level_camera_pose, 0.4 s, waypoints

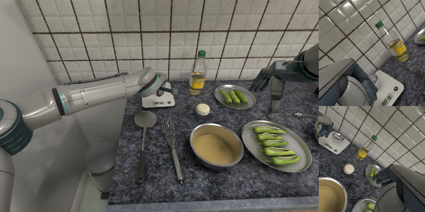R 283 283 346, 0 100 0, 6 0 100, 93, tips 15 -10 122, 21 103 119, 4 105 123, -13 105 119, -28 101 98. L 11 412 558, 8 95 30, -21 31 -93, 0, tips 22 -45 80, 18 -50 119, 6 -36 86, -9 -31 78, -19 -32 71. Camera 557, 0 66 75, 100 0 0
R571571337500600500506500600093t500500500i500500500m500500500r500500500l500500500 L503603390508595530479531407000t500500500i500500500m500500500r500500500l500500500

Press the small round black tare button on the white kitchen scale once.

L502602387507595530479531407000t499500500l500499501
